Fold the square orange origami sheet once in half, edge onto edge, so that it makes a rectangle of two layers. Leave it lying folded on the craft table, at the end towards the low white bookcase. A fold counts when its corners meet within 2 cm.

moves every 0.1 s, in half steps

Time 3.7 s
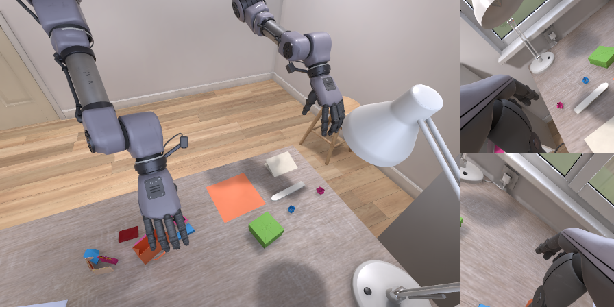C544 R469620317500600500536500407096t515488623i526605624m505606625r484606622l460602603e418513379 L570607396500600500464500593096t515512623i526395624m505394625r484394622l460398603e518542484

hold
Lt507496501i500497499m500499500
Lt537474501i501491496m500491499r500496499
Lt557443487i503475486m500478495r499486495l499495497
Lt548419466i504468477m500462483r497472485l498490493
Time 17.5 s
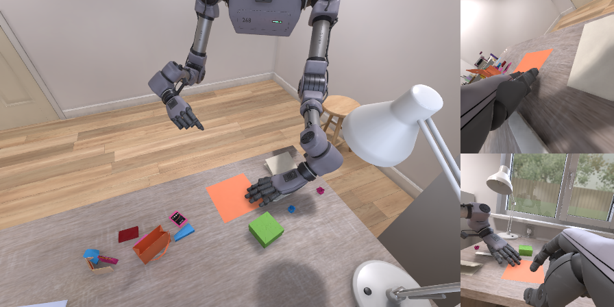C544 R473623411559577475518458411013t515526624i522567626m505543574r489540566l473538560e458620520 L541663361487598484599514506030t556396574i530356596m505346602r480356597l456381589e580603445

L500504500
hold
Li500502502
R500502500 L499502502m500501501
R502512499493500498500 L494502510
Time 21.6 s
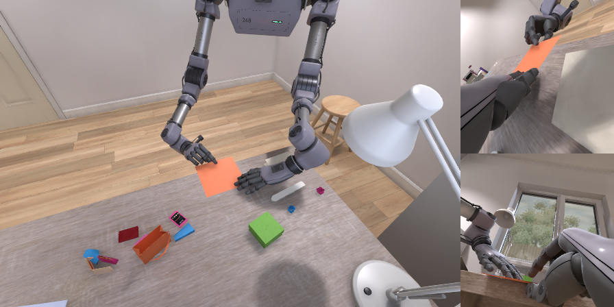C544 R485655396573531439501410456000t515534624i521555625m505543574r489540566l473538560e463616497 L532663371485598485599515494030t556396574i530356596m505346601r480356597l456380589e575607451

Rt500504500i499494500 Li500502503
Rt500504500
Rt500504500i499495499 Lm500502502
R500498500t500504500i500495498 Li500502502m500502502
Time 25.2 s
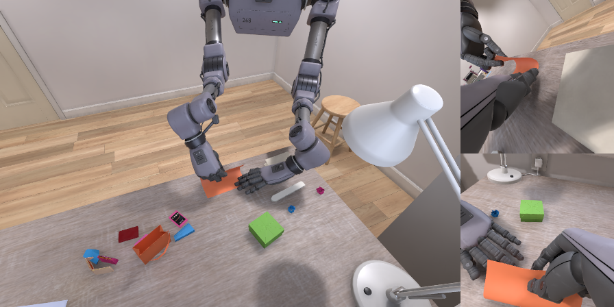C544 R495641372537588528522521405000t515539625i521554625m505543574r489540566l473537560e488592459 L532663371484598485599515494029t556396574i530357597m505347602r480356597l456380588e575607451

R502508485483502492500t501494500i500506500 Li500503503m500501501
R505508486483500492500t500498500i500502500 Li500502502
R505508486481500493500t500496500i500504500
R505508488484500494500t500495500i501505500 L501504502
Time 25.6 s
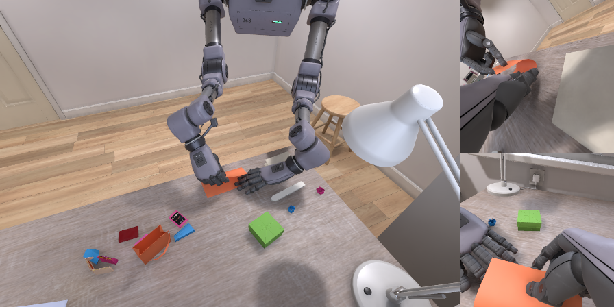C544 R496643368542589517522507403002t515534624i521559625m505543574r489540566l473537560e487595461 L532663371484598485599515494029t556396574i530357597m505347602r480356597l456380588e575607451

R502506493491500496500t500491500i501509500 Lm500501500
R501502498t500491500i501509500
hold
Lm500501501
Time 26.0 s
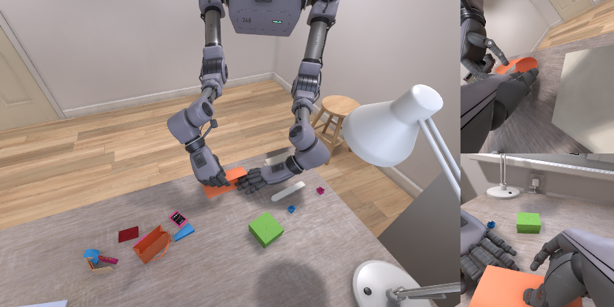C544 R496643367543589514523505403015t515525624i522568625m505543574r489540566l473537560e487595462 L532663371484598485599515494029t556396574i530357597m505347602r480356597l456380588e575607451

hold
R500502500498500501500
R500510500496498499500
R500520500495496497500
R501526502495494497500
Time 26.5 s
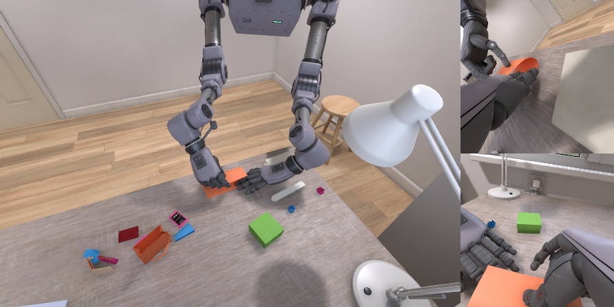C544 R496645367544589513524502403016t515524624i522569625m505543574r489540566l473537560e486596462 L532663371484598485599515494029t556396574i530357597m505347602r480356597l456380588e575607451

R501528502
R501528502498498499500 Lm500500501
R501524502498498499500 L501502502
R500520500 L501498502
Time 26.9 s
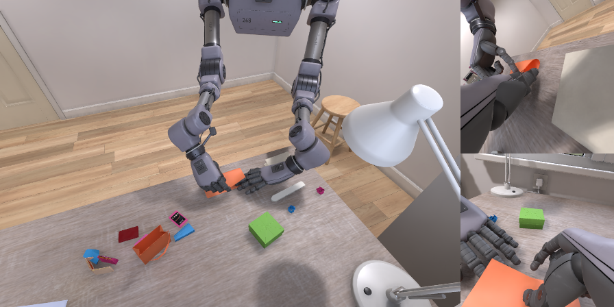C544 R497651367545589512527500404016t515524624i522569625m505543574r489540566l473537560e485595462 L532663371484598485599515494029t556396574i530357597m505346602r480356597l456380588e575607451

R500516500 L502494501
R500508500 L519494495
L539494489
Rt498500500 L553494488i500499499m500500499
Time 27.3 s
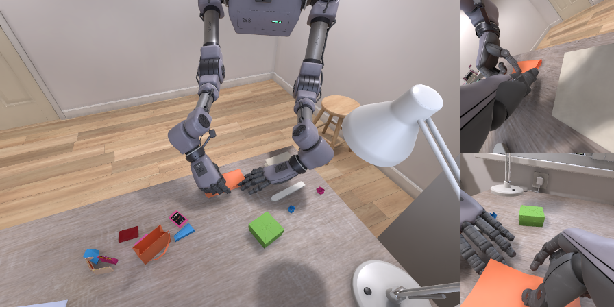C544 R496653367545589512527500404017t517524624i522569625m505543574r489540566l473537560e484594461 L536662370485598485599514494028t556396574i530359599m505347603r480356597l456380588e578607451

L555494489i500498498
Rt498501500 L554490494
L546484502502498499500
Rt497501500 L525470522508498500500
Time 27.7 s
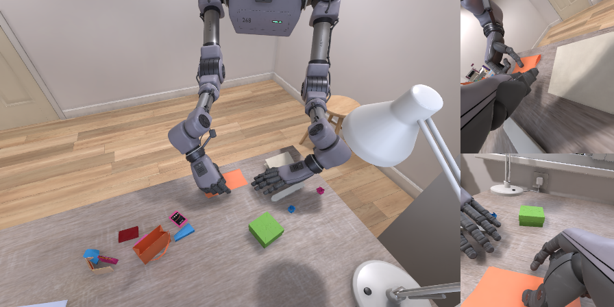C544 R496652367545589512527500404017t516523625i522569625m505543574r489540566l473537560e484594461 L548659369485598485599514494029t556396574i530357597m505347602r480356597l456380588e586608450

L501458543515496500500
L475466561518494499500
R501506504 L453482571520494499500
Rt498502499 L440502568520494499500
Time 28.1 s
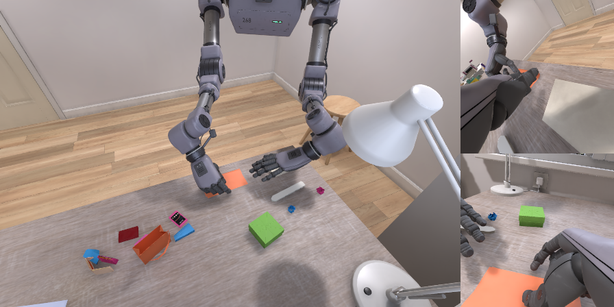C544 R496652367545589512527500404017t515524625i522569625m505543574r489540566l473537560e484594461 L543653381486599497599514500029t556396574i530357597m505347602r480356597l456380588e583613458

Rt497502499 L439518556518494499500
L452530538515494500500
L471536522511496501500
Rt497501500 L489534511
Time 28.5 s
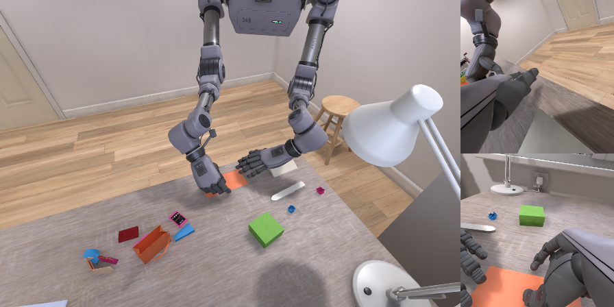C544 R496653367545589512527500404016t516524624i522569625m505543574r489540566l473537560e484594461 L533658390486599507599514505029t556396574i530357597m505347602r480356597l456380588e575614464

L497528505
L499520502
L498514501500500500500
hold
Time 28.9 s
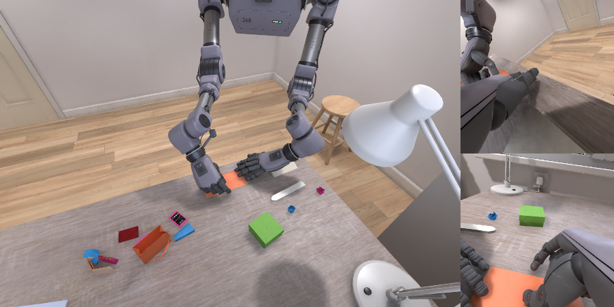C544 R497653367545589512527500404017t515524624i522569625m505543574r489540566l473537560e484594461 L532663391485599508599514505030t556396574i530357597m505346600r480355597l456380588e575615464

Rt497502500 Lm500501502r500500501
hold
Lm500502503
hold
R501504502 Lm500503504
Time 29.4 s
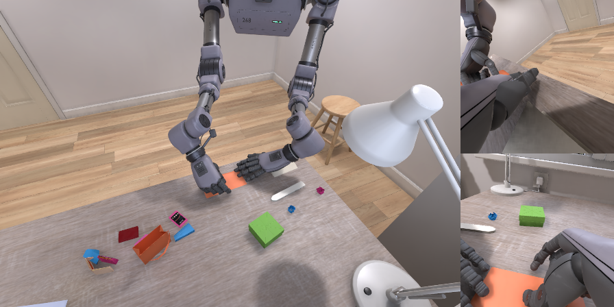C544 R496652367545589512527500404017t515524625i522569625m505543574r489540566l473537560e484594461 L532663391485599508599515505030t556396574i530357597m505345600r480355597l456380588e575615464

R502496506498498499500 Lr500501502
R506486513493494498500
R510482528488490495500
R516488543485484492500t502499500 Lm500504504
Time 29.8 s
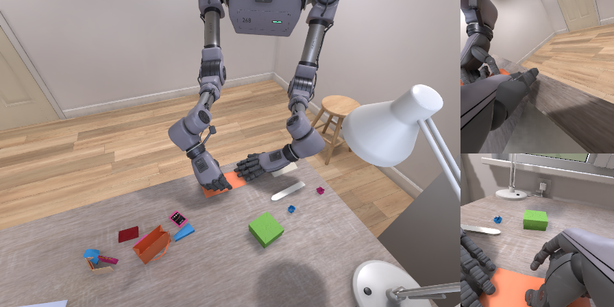C544 R498650370546588510530495405015t512526624i522569625m505543574r489540566l473537560e485599465 L532663391485599508599515505030t556396574i530357597m505346601r480355598l456380588e576615464

R518498549485482490500
R516506545485484490500 Lm500504504r500501500
R510514528490488492500t501499500
R504518514 L502504501
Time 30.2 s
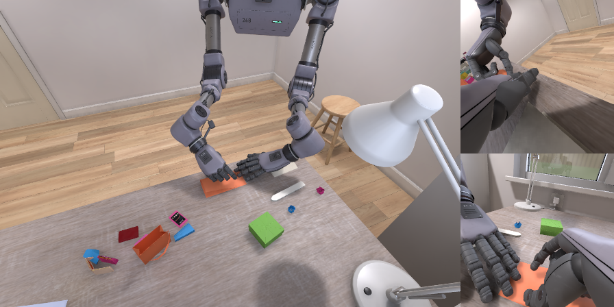C544 R501651379550586506540483410016t515525624i522569625m505543574r489540566l473537560e486606474 L532663391485599508599515505030t556396574i530357597m505346601r480355597l456380588e575615464

R492512500498498501500 Lm500504505
R481506493499500502500
R470504488498502507500
R460504484498502509500t496498500
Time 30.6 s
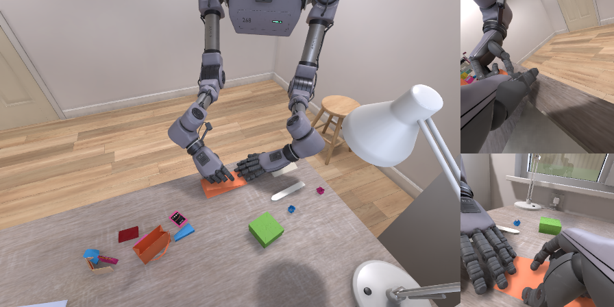C544 R499652378549587505541482411015t518526624i522569625m505543574r489540566l473537560e483605473 L532663391485599508599515505030t556396574i530357597m505345601r480355597l456380588e576615464

R454504484496502509500 Lm500505506
R452502484496502509500t495497501
R452504484496502509500t495496501 Lm500506506
R452504482496502509500
